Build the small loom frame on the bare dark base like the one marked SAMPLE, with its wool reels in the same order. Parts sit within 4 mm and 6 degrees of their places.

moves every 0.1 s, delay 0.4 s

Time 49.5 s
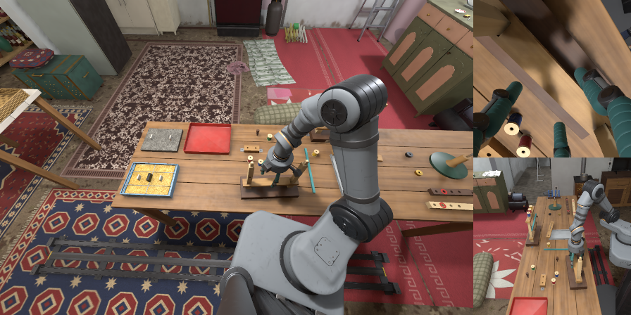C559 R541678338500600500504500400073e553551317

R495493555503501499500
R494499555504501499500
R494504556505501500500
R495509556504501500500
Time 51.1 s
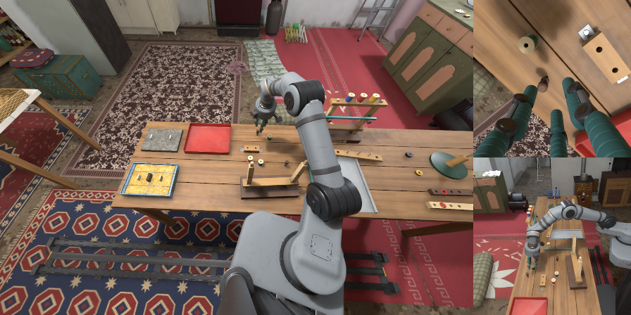C559 R533678417501598518497518402038e545578353

hold
hold
R500510502
R500519504
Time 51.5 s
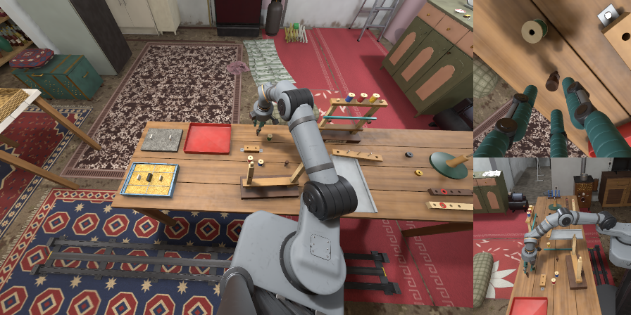C559 R533686423501597522496522403038e544586356

R500525506
R499525507
R500521506
R500515504
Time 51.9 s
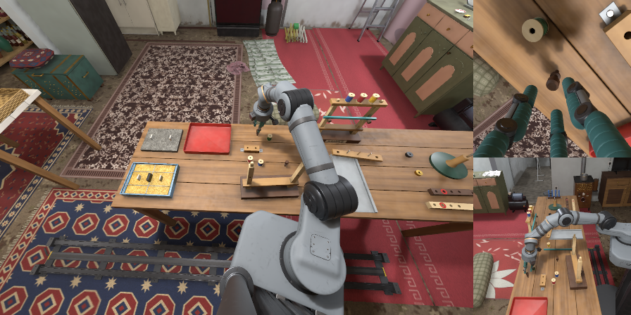C559 R533688424501597523496523403038e543587357

R500508502
hold
hold
R500500500500500500471
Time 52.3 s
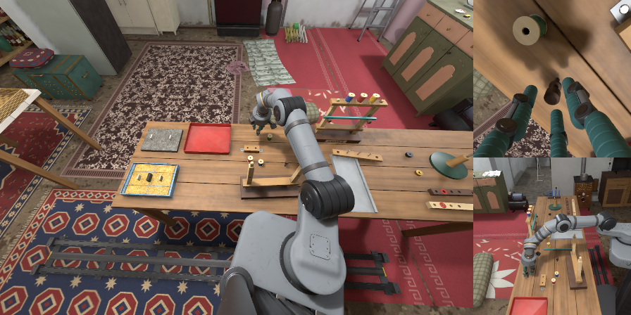C559 R533698426502597523496523403038e542596360

hold
hold
hold
hold
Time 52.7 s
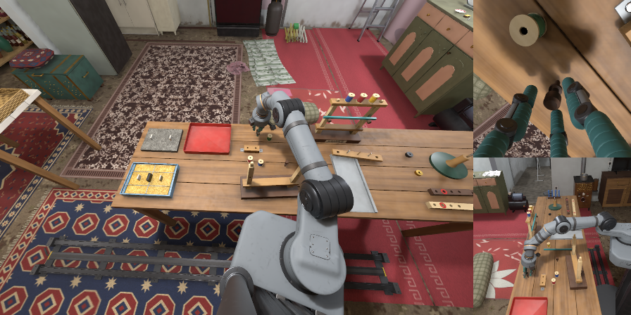C559 R533700427501597523496523403038e542598360

hold
hold
hold
R500498500
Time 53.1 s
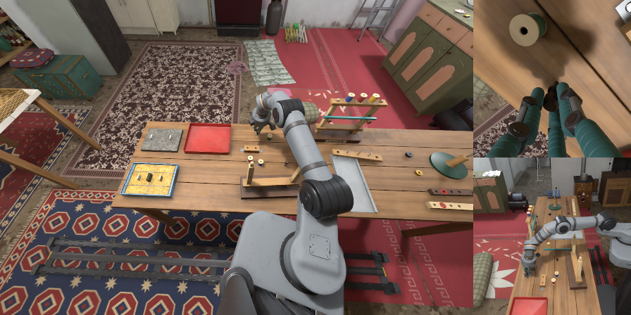C559 R533700427501597523496523403020e542598360

R500489497e503492496
R500477495
R500465494
R500458494
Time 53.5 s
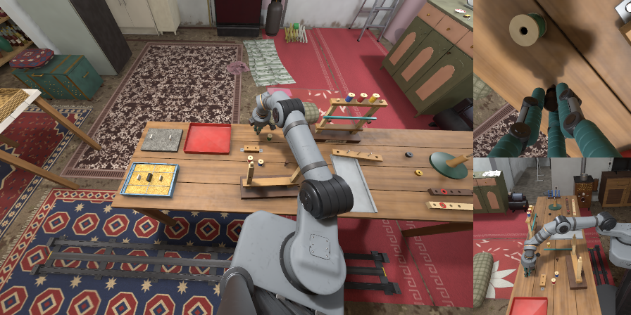C559 R533700427501597523496523403018e542598360

R500453496
R500449498
R500447499
R500447500
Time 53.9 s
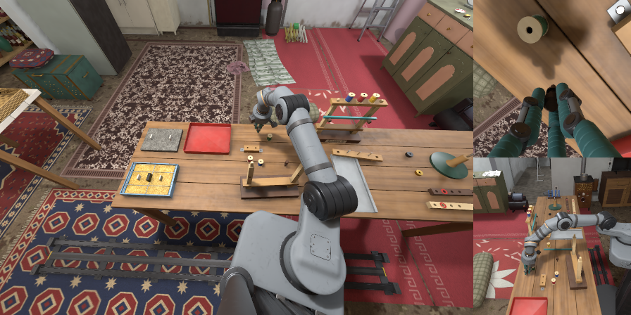C559 R532691426501597524496524403018e543591358

R500447501
R500448500
R499448500
R499448500
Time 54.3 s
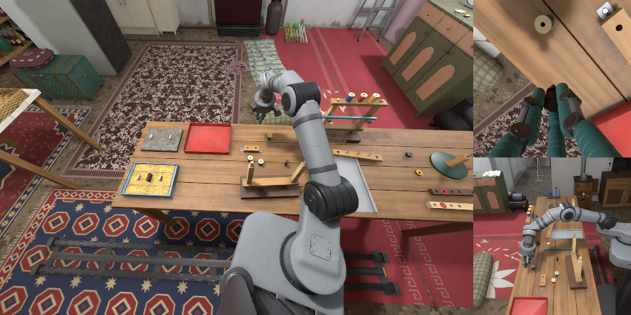C559 R533669424501597524496524403018e544577353

R500450501
R500455500
R500465500
R500476500
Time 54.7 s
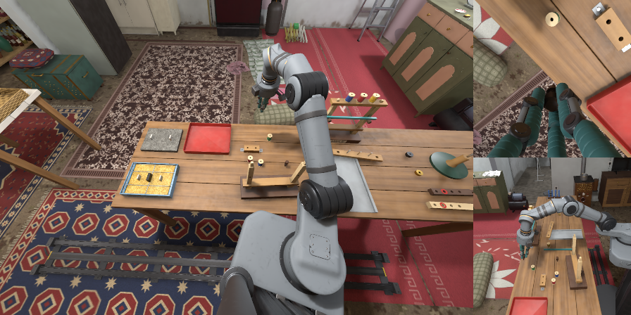C559 R533646424501597523496523403018e544568350

R500489500
R499497501500500500500
R500500501
hold
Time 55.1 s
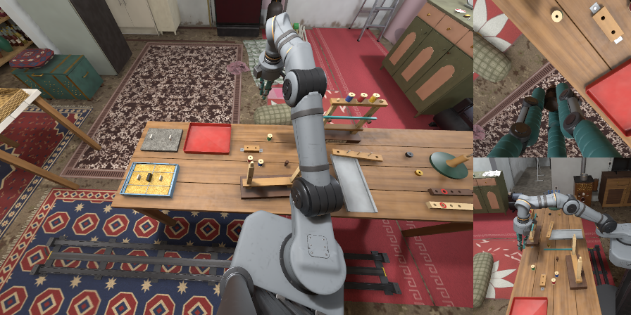C559 R533627424501597523496523403018e541566350

hold
B501497504
B503492512
B505484522
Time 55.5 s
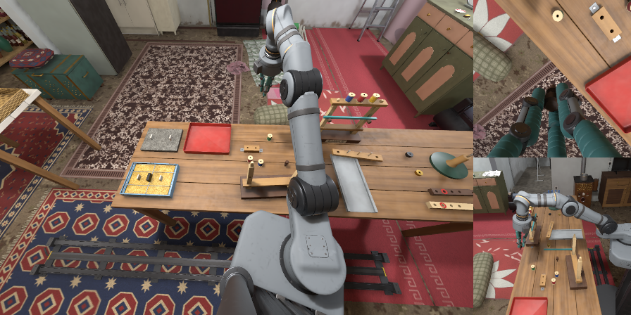C559 R532624424501597523496523403018e540567351

B506477530
B507471538
B508465546
B509458553
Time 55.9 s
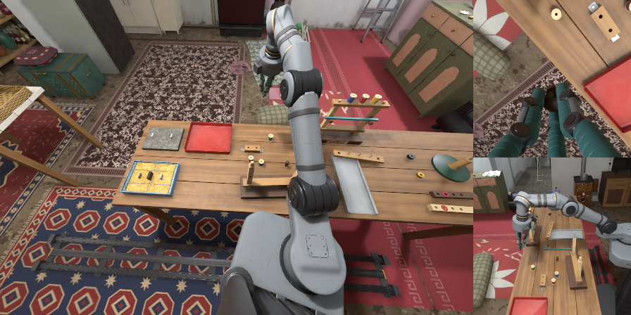C559 R533624424501597523496523403018e541567351

B508451560
B506446565
B504441570
B501437574
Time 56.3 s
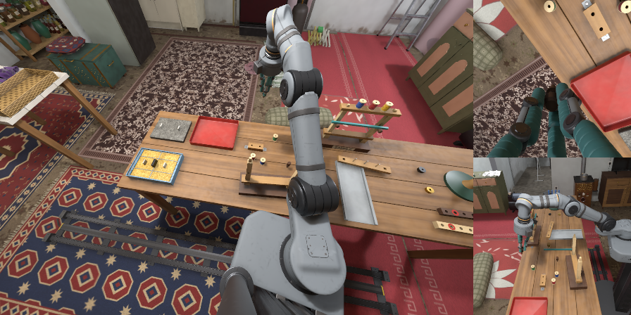C559 R533624424501597523496523403018e540567351

B498432579
B493431579
B488430580
B485430581
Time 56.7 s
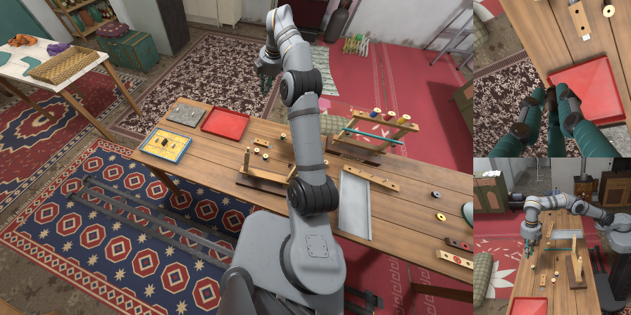C559 R533624424501597523496523403018e540567352

B481432581
B477435579
B474440576
B473445572
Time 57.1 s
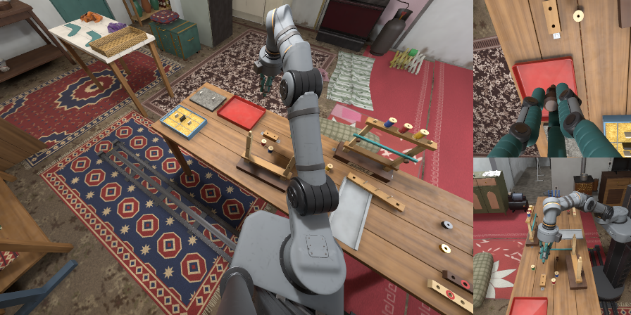C559 R532624424501597523496523403018e540567353

B472450568
B471456563
B473463556
B476469550
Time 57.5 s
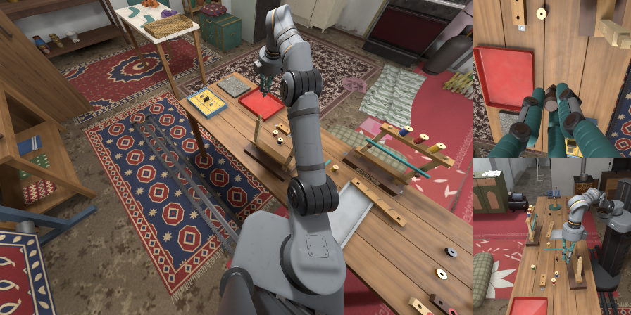C559 R532624424501597523496523403018e541567354

B479475543
B482481534
B486486526
B491491517
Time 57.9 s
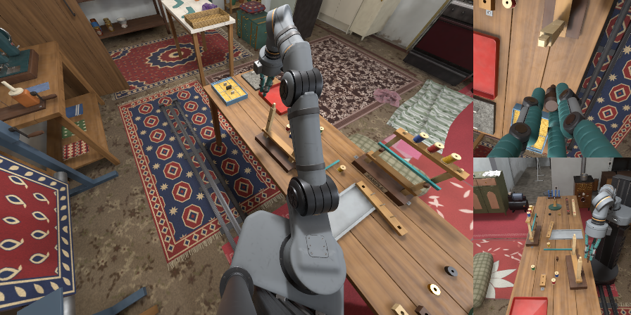C559 R532624424501597523496523403018e541567353

B495496508
hold
hold
hold
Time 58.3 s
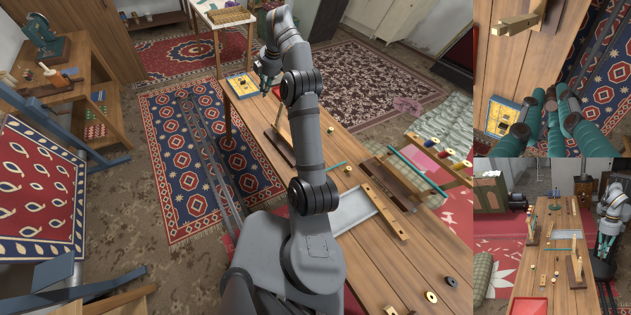C559 R532624425501597523496523403018e540567352

hold
hold
hold
hold
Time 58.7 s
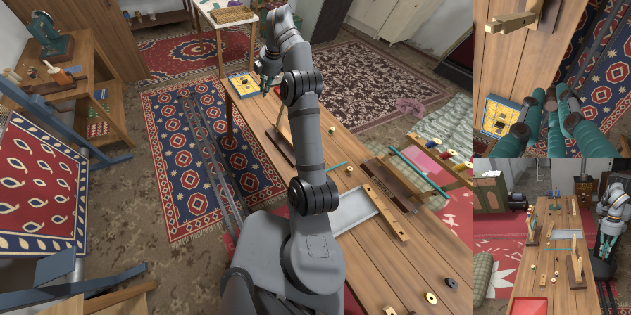C559 R532624424501597523496523403018e540567350

R501499499502499496500
R503498497504499492500
R506499492506498488500
R509503489507498485500
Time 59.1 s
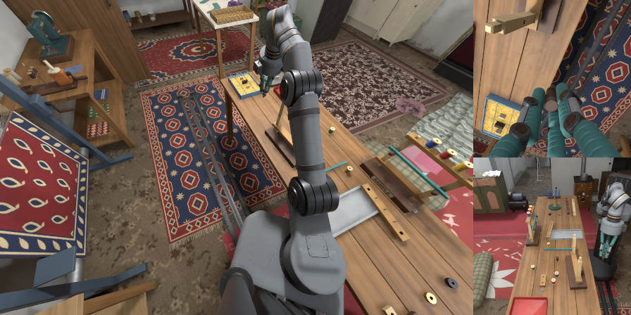C559 R532624424501597523496523403018e540567351

R512508484507498483500
R514513481507498483500
R516518477507497482500
R518521473506498482500
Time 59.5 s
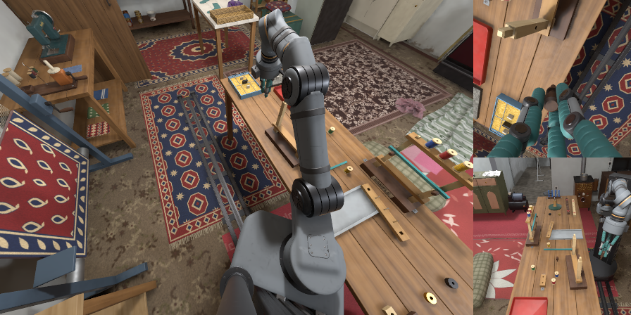C559 R534624422514594530502530405018e539561345

R519523471505499482500
R520526469505499482500
R522529468505499482500
R523529467505500482500
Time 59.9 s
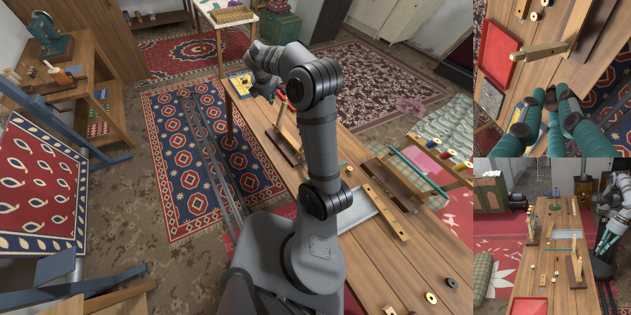C559 R541630414536584541515539409018e538552333

R523529468505501482500
R523530468504500481500
R522529469504500481500
R522527470504501481500
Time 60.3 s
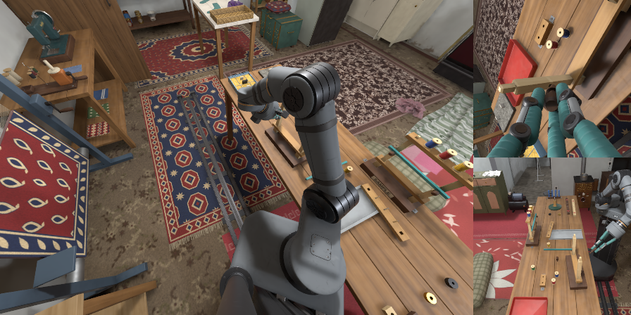C559 R549641400555568549528540413018e535552328

R521526473504502482500
R520524475504502482500
R520521478503502482500
R518518482503502482500
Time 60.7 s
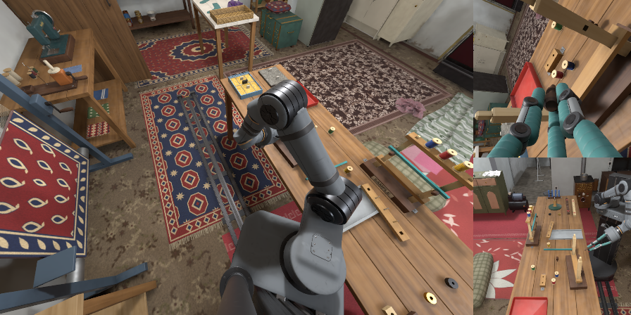C559 R559654387571546553539537416018e524563330

R516515486503503482500
R513511490502503484500
R510506495502502488500
R508503498501502491500
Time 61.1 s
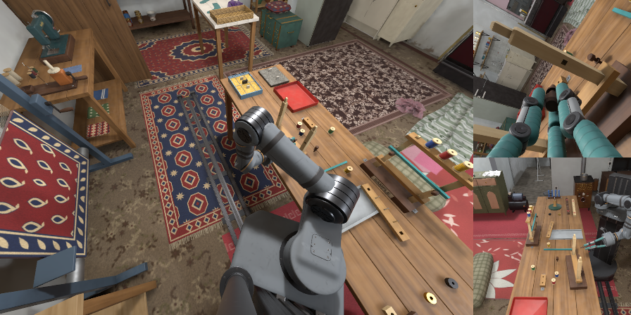C559 R568663376582521553547530417018e510586334

R504501500501501495500
R501500500
hold
hold
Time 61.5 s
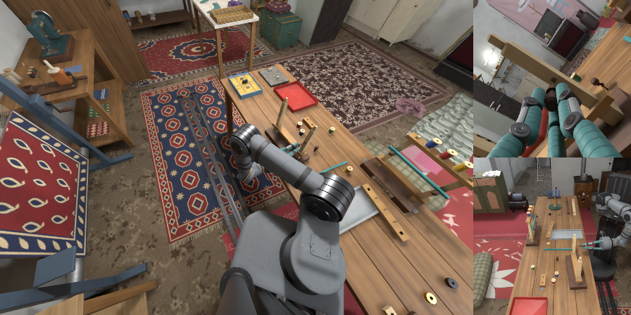C559 R573667373586500551549522416018e505607338

R503499502499503501500
R506499505498504502500
R508499506498503502500
R509499505498501502500
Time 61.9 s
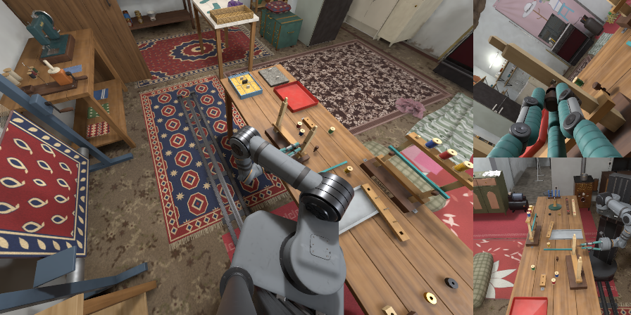C559 R574667373586498550550521416018e506610339

R509498505498500503500
R508498505495500502500
R506499503479499492500
R503500501462498480500
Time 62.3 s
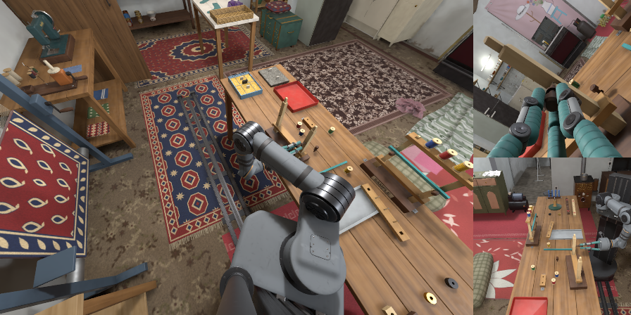C559 R576667374589501546545520413018e508608341

R502500500453497475500
R501500500452497474500
R501500500453497474500
R502500500452497473500
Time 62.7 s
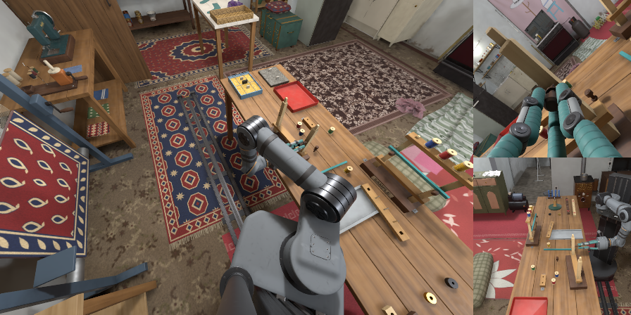C559 R579666376588506546547498412018e512603343

R502500500452497474500
R501500500453497474500
R501499501452496474500
R502499501459497478500
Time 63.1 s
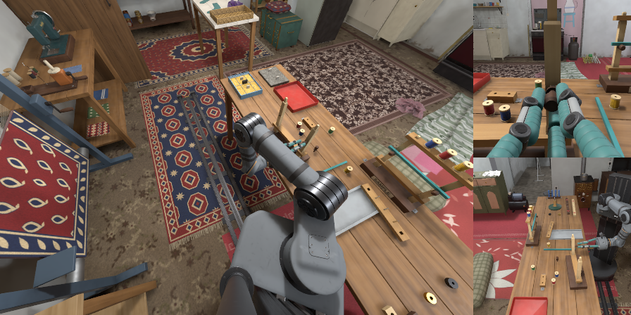C559 R579667376589506546535425443018e509604347

R502499500492499496500
R501500500528502514500
R502500500545503523500
R502499501549503525500
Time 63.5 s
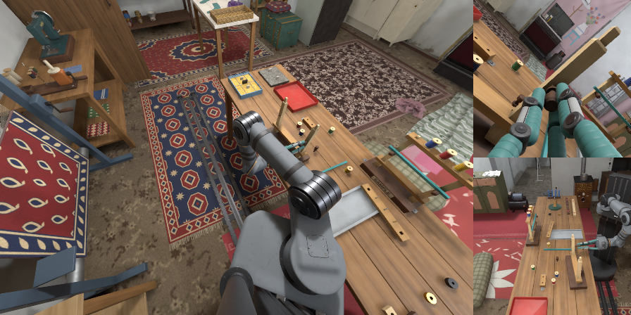C559 R580667376588506546502401510018e508604350

R502499501548503526500
R502499500549504526500e507498491
R502500500549504526500
R502500500545503524500
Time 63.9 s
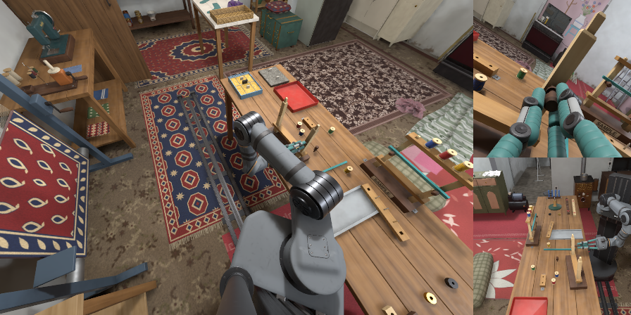C559 R580667376588506547521406472018e509604349

R501500500528502515500
R501500501510501505500
hold
hold
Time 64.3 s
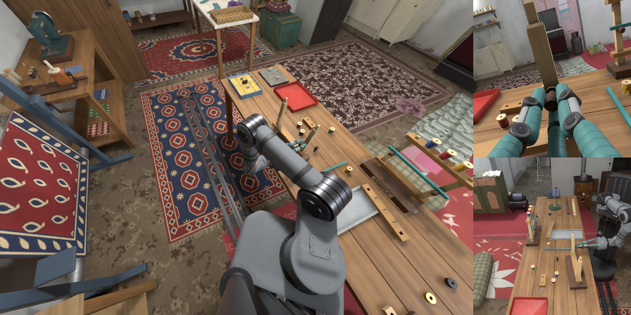C559 R581667376588506546545462419018e511604346

R501500500520501510500
R502500500540502521500
R502500501547503525500
R502500501548503526500
